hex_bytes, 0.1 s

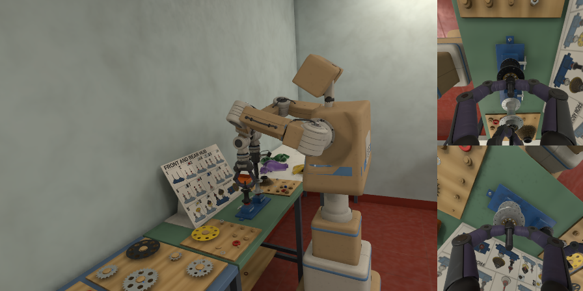R 151 480 1360, -1 100 0, -5 0 -100, 11, tips 0 -15 129, 0 12 130. L 82 488 1253, 0 100 1, -85 0 52, 10, tips 0 15 129, 0 -12 130. Base. Camera 1426, -2 20 98, 99 11 0

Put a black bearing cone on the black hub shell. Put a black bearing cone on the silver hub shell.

7FF7FE8058027F7A44FFF8008008008007F47F98008008008017F7A33FFF8007F87F4800800800800800800
